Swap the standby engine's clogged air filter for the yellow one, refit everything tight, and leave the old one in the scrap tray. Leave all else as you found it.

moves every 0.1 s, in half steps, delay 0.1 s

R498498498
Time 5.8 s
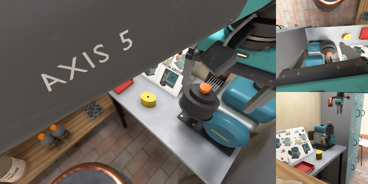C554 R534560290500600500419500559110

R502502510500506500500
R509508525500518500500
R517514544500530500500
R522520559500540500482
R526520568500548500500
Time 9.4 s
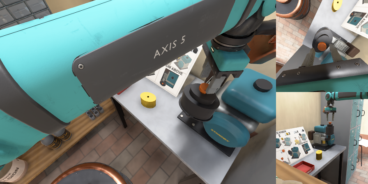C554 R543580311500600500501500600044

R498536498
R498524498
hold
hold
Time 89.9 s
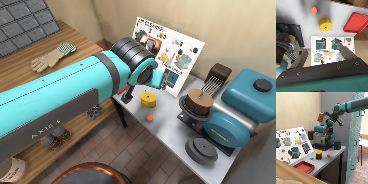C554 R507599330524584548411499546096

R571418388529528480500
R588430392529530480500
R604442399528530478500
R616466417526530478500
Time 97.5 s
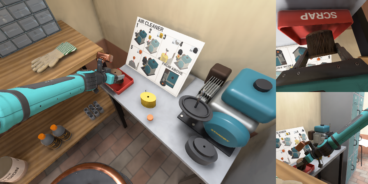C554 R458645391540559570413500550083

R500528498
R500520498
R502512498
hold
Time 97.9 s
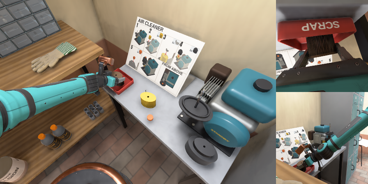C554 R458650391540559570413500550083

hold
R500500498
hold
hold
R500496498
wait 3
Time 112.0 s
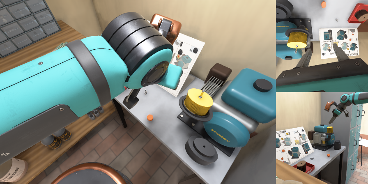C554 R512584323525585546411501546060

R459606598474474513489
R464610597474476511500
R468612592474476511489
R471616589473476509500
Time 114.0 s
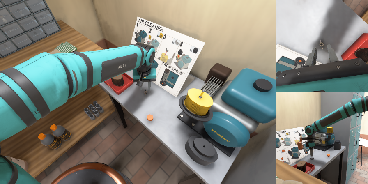C554 R498651366500600500400500501034

R501536496
R502542498
R500542498
R500538498
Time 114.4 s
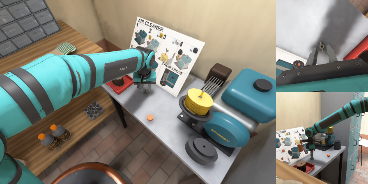C554 R499657366501600500400501501031

R500526498
hold
R500502498500500500497
R500498498500500500476
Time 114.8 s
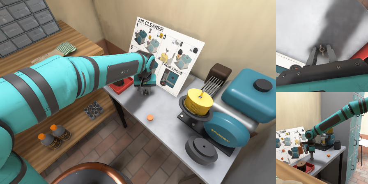C554 R499661366501600500400501501028

hold
hold
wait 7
R502478498500498500500
R502454498500494500500
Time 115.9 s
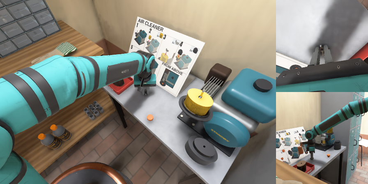C554 R499660365501600500400501501015

R503418493500482500500
R506388491500470500500
R513368481500460500500
R521356471500454502500
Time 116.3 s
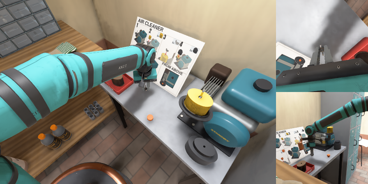C554 R500646364501600500401501488015

R529352462500450502500
R536354454500450500500
R542358447500450500500
R547362438498450500500
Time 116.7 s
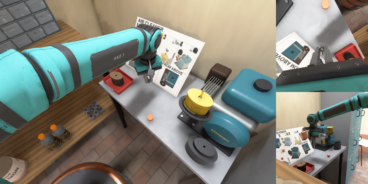C554 R505624358500600501407501462015

R551366431498448500500
R555370428498448500500
R560376423500450498500
R563380418500450498500
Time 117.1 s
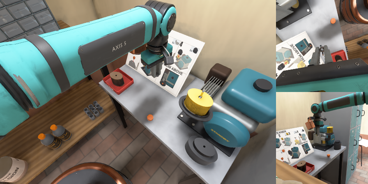C554 R513604348500600501421500438015

R566386413500450498500
R569392409498450500500
R573398406498450500500
R578406401498450500500
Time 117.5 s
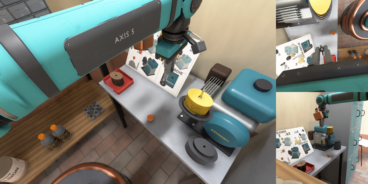C554 R524587335500600501441500419015

R581418396500448498500
R582434392500450498500
R576466399500454498500
R566496413498460498500
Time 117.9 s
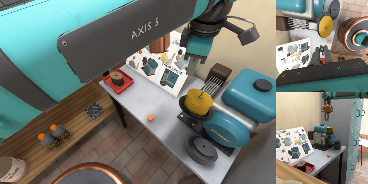C554 R537576319500600501465501406015

R547526440498470498500
R527540464498478498500
R511534484
R501520494500492500500
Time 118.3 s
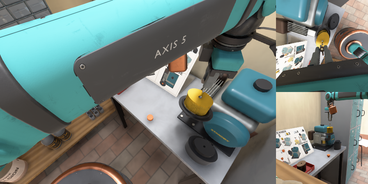C554 R543580311500600500478500402015

hold
R498500498500498500500
hold
hold
hold
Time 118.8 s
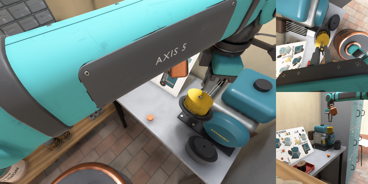C554 R544581311500600500480500402015

hold
R496498501
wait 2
R494506501
R494514499
R494522499
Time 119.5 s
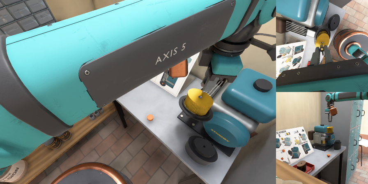C554 R543582311500600500480500402015

R496526499
R498532500
R498536500
R498538500
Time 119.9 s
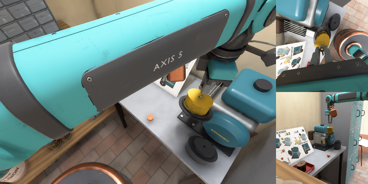C554 R543587311500600500480500402015

R498534498
R496528499
R496524499
hold
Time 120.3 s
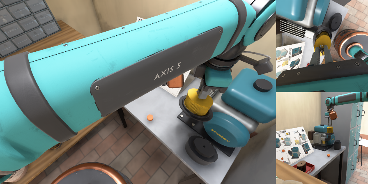C554 R543592311500600500480500402015

hold
hold
hold
R496500499500546500500
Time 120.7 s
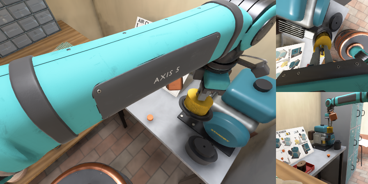C554 R543593311500600500480500402015

R496500499500594500500
R496500499500634500500
R496500499500648500500
R496500499500654500500
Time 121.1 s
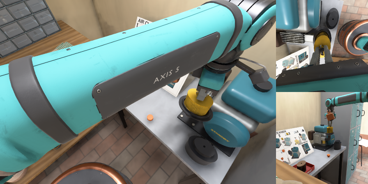C554 R543593311500600500439500421015

R496500499500656500500
R496500499500656500500
R496500499500656500500
R496500499500656500500
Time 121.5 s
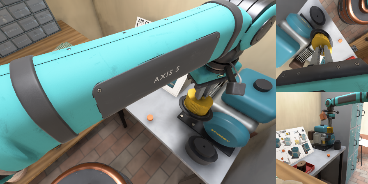C554 R543594312500600500400500492015

R496500499500656500500
R496500499500656500500
R496500499500656500500
R496500499500658500500
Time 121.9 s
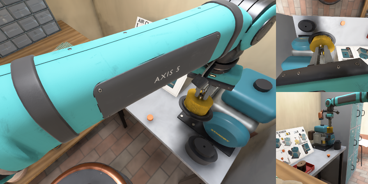C554 R543594311500600500427500568015

R496500499500658500500
R496500499500658500500
R496500499500656500500
R496500499500656500500
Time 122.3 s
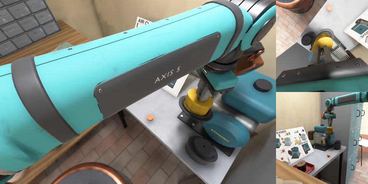C554 R543594311500600500501500600015

R496500499500648500500
R496500499500610500500
R496500499500566500500
hold
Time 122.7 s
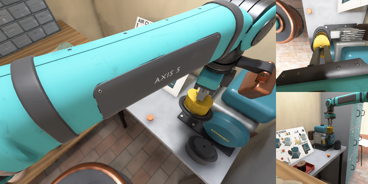C554 R543594311500600500567500574015

hold
hold
hold
R498498498
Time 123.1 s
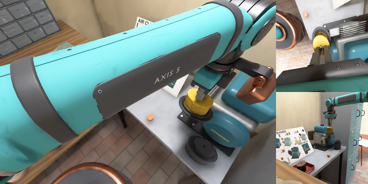C554 R543594311500600500573500569015

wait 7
R498498498500500500532
hold
hold
hold
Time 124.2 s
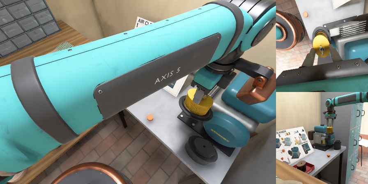C554 R543594311500600500573500569047

hold
R496498501500472500500
R496498501500430500500
R496498501500390500500
R496498501500368500500
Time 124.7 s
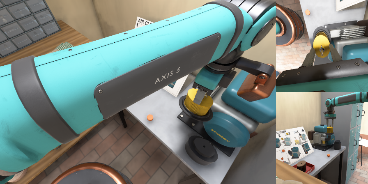C554 R543594311500600500552500586047

R496498501500358500500
R498496498500356500500
R498496498500354500500
R498496498502354500500
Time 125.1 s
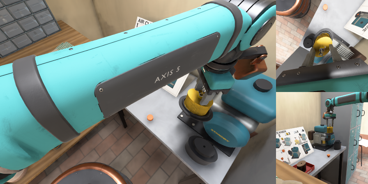C554 R543594311500600499478501598047

R498498498502354500500
R498498500502354500500
R498498500500354500500
R498496500500354500500
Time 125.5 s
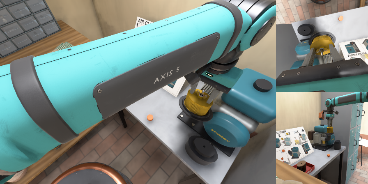C554 R543594312500600500415500553047

R498496498500354500500
R498496498500354500500
R498498498500354500500
R498498498500354500500
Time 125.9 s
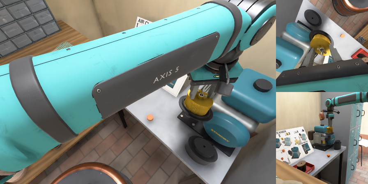C554 R543594311500600500403500478047

R498498500500382500500
R498496498500424500500
hold
R498498498500488500460
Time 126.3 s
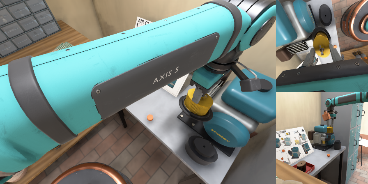C554 R543594311500600500426500433047

hold
hold
hold
hold
R496498499500526500500
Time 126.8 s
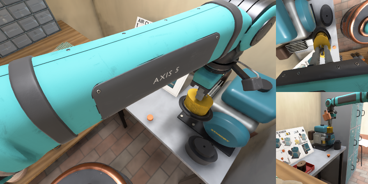C554 R543594311500600500427501431015

R496498499500570500500
R496498499500610500500
R496498499500634500500
R496498499500642500500
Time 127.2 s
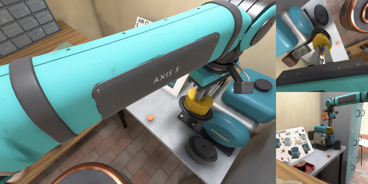C554 R543594311501600500405500470015

R496498499500646500500
R496498499500648500500
R496498499500648500500
R496498499500648500500
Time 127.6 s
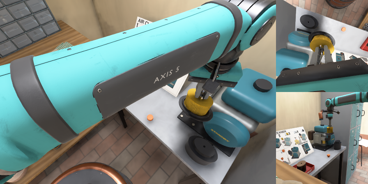C554 R543594311500600500411500545015

R496498499500648500500
R496498499500648500500
R496500499500648500500
R496500499500648500500
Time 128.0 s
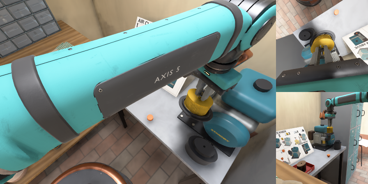C554 R543594311500600500469500595015

R496500499500648500500
R496500499500648500500
R496500499500648500500
R496500499500620500500
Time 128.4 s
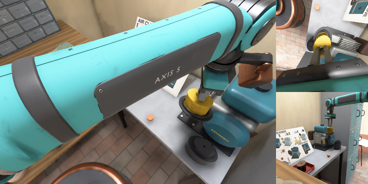C554 R543594311500600500545500589015

R496500499500578500500
hold
hold
hold
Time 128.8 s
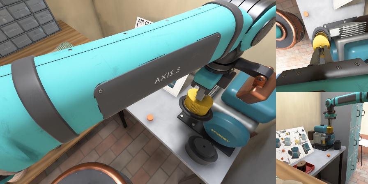C554 R543594311500600500572500569015

hold
R498498498500500500500
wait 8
R498498498500500500532
hold
hold
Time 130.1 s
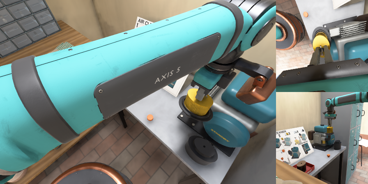C554 R543594311500600500572500569031

hold
R498496500500488500500
R496498501500450500500
R496498501500408500500
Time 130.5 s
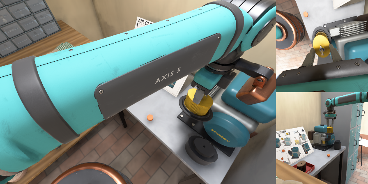C554 R543594311500600500570500571047

R496498501500376500500
R496498501500360500500
R498498498500356500500
R498498498502354500500
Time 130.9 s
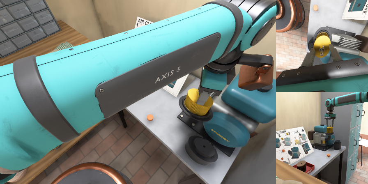C554 R543594312500600499515501599047

R498496498502354500500
R498496498502354500500
R498496498500354500500
R498498500500354500500
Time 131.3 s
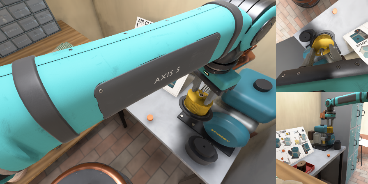C554 R543594311500600500441500581047

R498498500500354500500
R498498500500354500500
R498496498500354500500
R498496498500354500500
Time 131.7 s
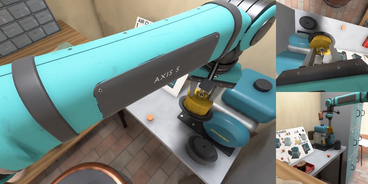C554 R543594312500600500401500515047

R498496498500354500500
R498498498500366502500
R498498500500406502500
R498498500500448500500
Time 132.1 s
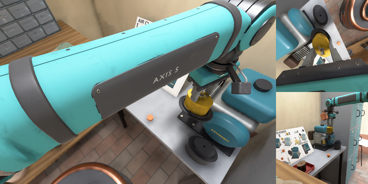C554 R543594311500600500418500443047

R498498500500480500500
R496498499500494500460
hold
hold
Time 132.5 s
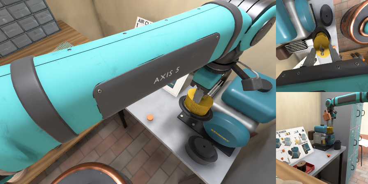C554 R543594311500600500427500431021

hold
R498496498500514500500
R498496498500552500500
R498498498500594500500
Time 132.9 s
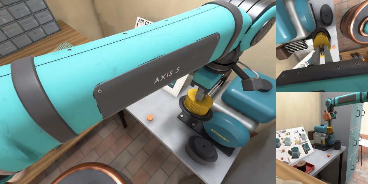C554 R543594312500600500425500433015

R498498498500626500500
R498498498500640500500
R496498499500644500500
R496498499500646500500
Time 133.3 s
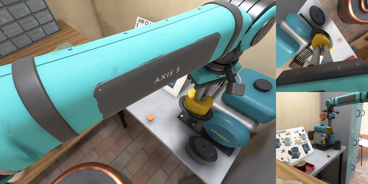C554 R543594312500600500400500491015

R496498499500646500500
R496498499500648500500
R496498499500648500500
R496498499500648500500
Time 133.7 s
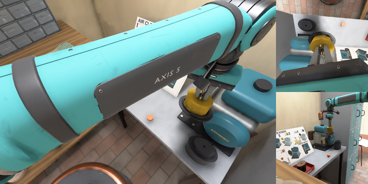C554 R543594312500600500423500564015

R496498499500646500500
R496498499500646500500
R496498499500646500500
R496498499500648500500
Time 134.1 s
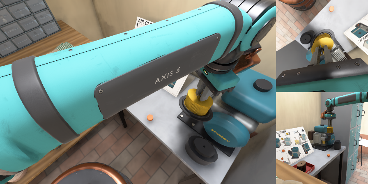C554 R543594311500600500490500600015

R496498499500648500500
R496498499500634500500
R496498499500596500500
hold
